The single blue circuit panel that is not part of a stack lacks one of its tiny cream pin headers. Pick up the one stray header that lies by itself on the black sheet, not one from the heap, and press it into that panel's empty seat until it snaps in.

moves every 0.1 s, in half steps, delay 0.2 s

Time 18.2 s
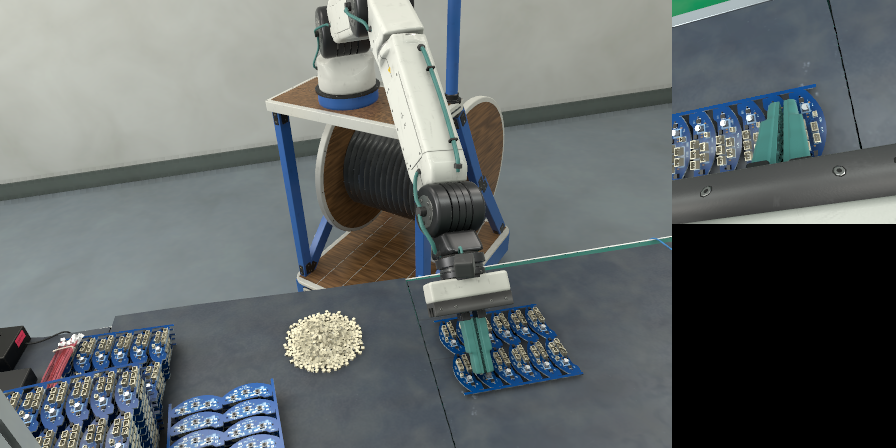C533 R537646371509571430401500486002

R501500502
R501502502500500500514
R500502500
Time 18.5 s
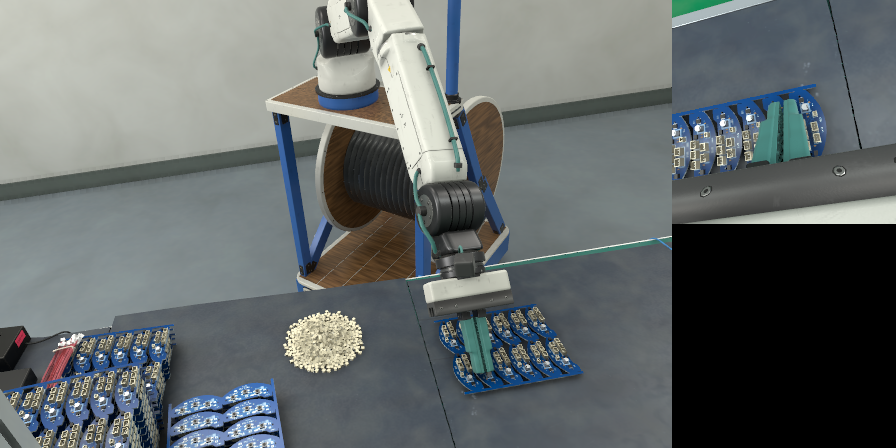C533 R537646371509571430401500486002

hold
hold
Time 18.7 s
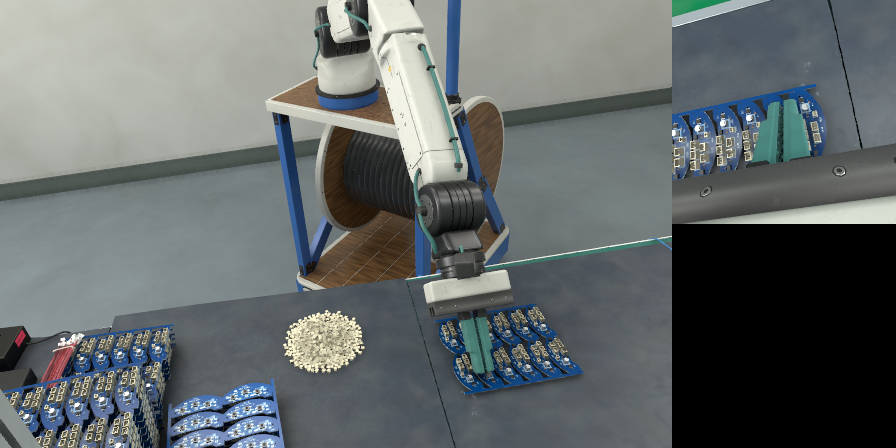C533 R537646371509571430401500486002

hold
hold
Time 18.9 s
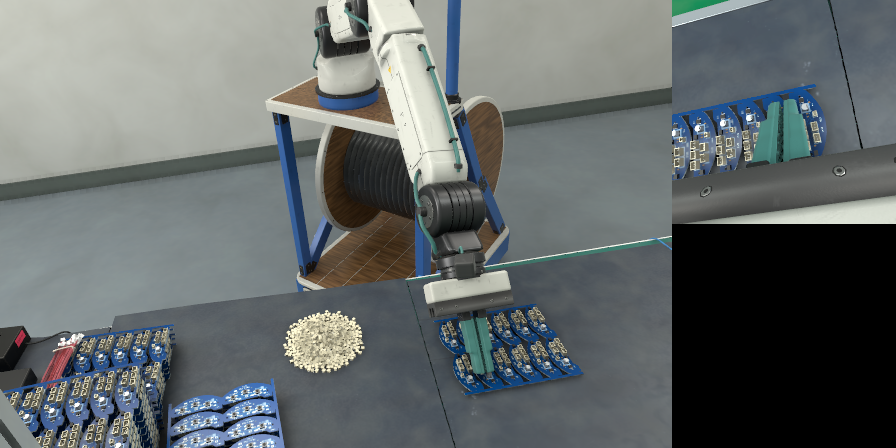C533 R537646371509571430401500486016

hold
R498492501
R498482504500500500524
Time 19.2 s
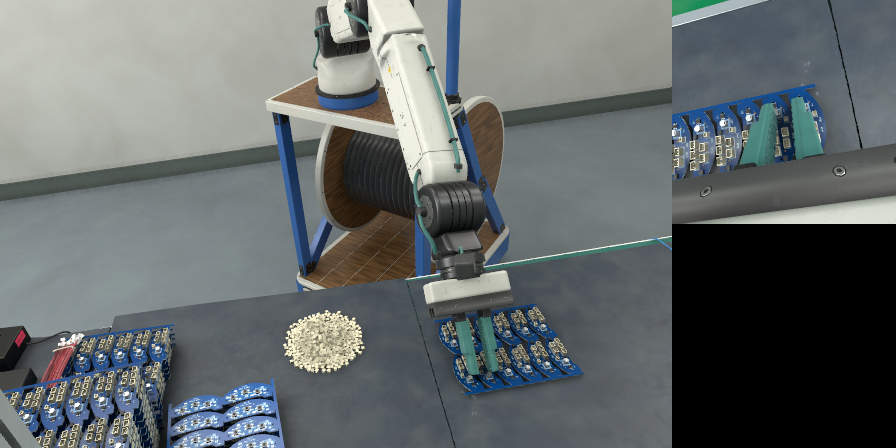C533 R537646371509571430401500486016

R498472520
R495462538500500500540
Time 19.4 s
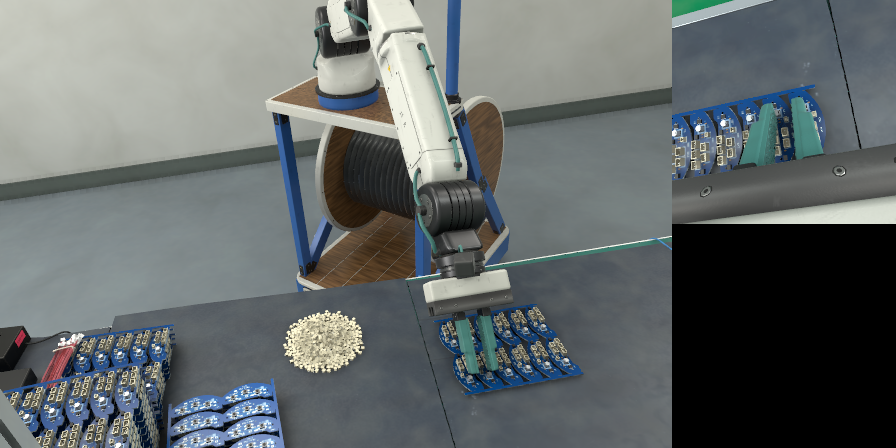C533 R537644371509571430401500486016

R493448552500500500540
R491444559500500500529
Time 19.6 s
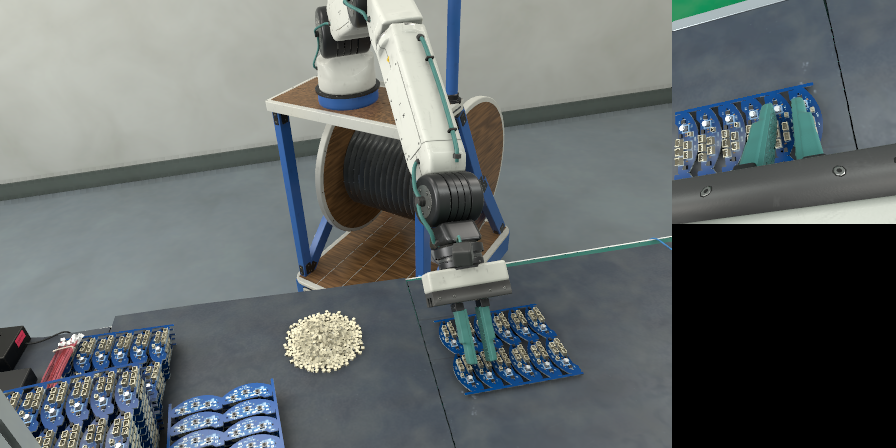C533 R537640375509571430401500486031

R493446555
R494456543
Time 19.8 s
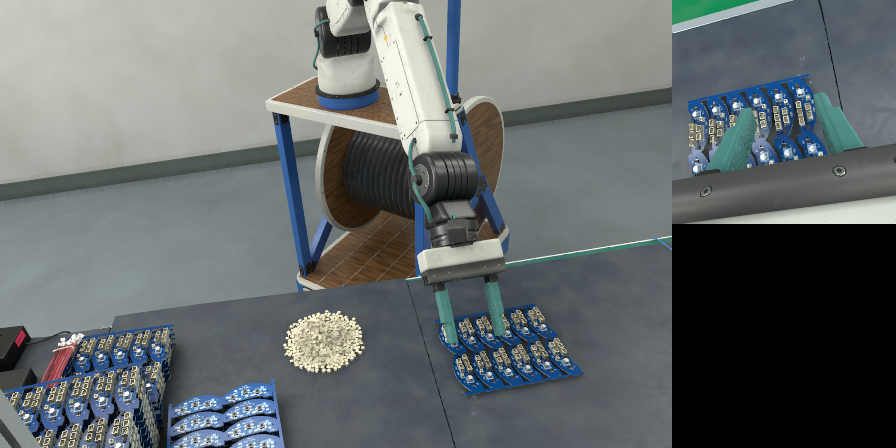C533 R536634382510571430401500486060

R497476525
hold
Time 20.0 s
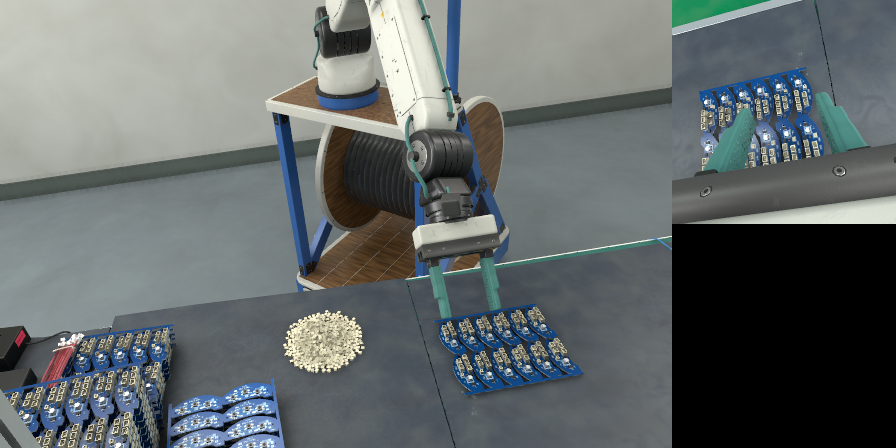C533 R535629387510571430401500486060

R501502502
hold
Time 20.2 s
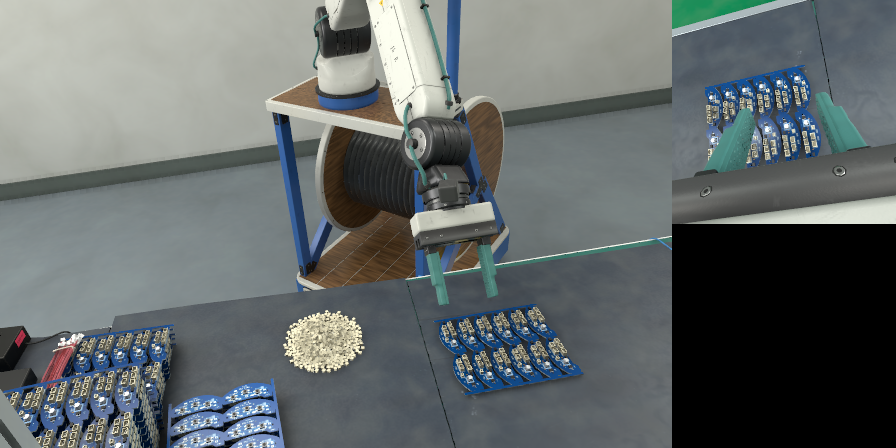C533 R535628388510571430401500486060

hold
hold
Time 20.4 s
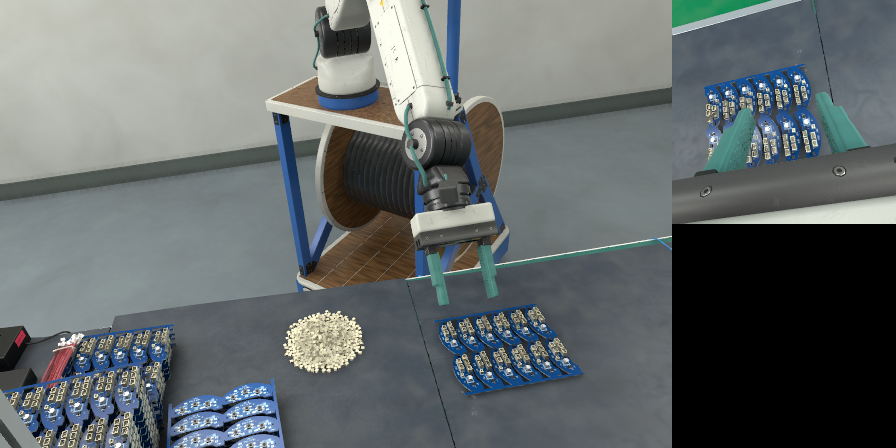C533 R535628388509571430401500486060

hold
hold
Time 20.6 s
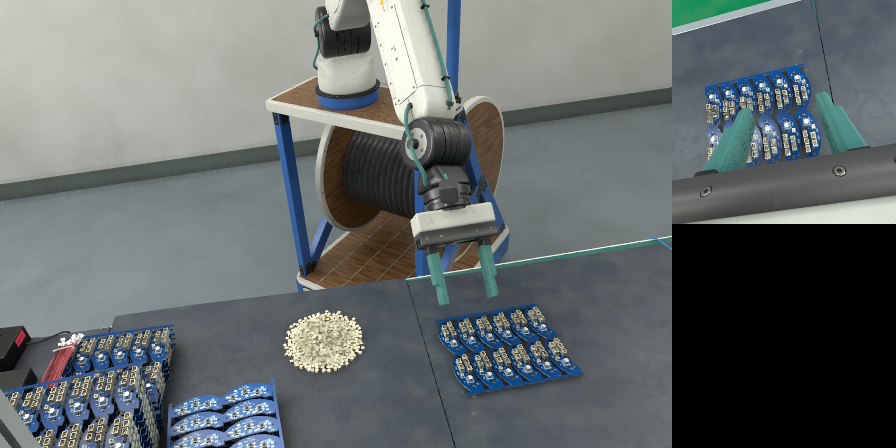C533 R535628388509571430401500486060

hold
hold
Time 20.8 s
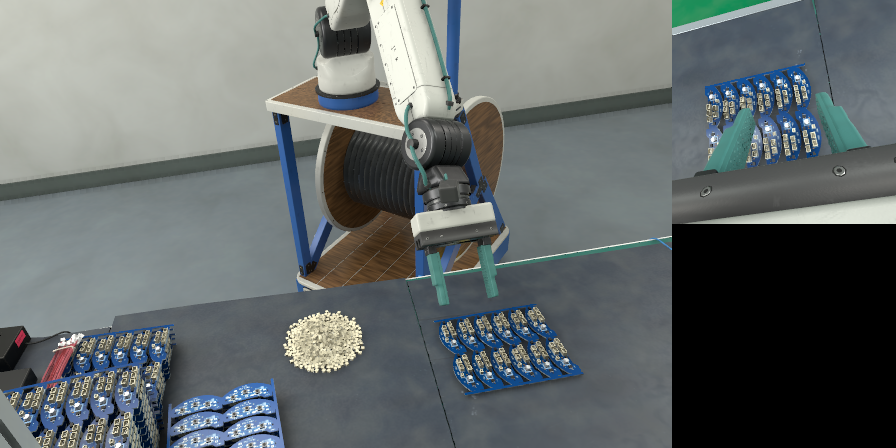C533 R535628388509571430401500486060

hold
hold
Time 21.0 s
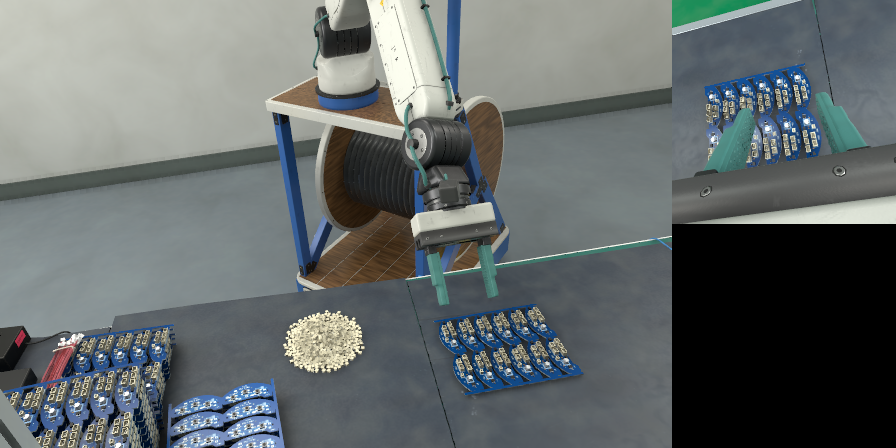C533 R535628388509571430401500486060

done
